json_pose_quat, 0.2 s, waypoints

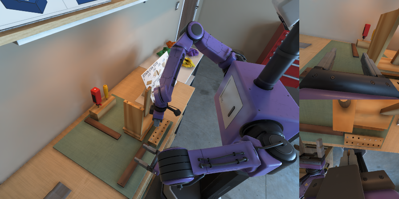R 417 18 201, 1 1 -100, -2 -100 -1, 6. L 466 166 127, 95 -33 0, -33 -95 0, 72. Base. Camera 424 537 874, 6 -71 -70, -98 -17 9
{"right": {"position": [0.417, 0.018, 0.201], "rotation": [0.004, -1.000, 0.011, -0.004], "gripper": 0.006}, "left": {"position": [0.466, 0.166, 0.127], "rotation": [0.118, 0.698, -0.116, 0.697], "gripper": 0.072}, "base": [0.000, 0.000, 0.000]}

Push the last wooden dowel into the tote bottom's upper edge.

{"right": {"position": [0.438, 0.006, 0.261], "rotation": [0.001, -1.000, 0.011, -0.002], "gripper": 0.000}, "base": [0.000, 0.000, -0.001]}
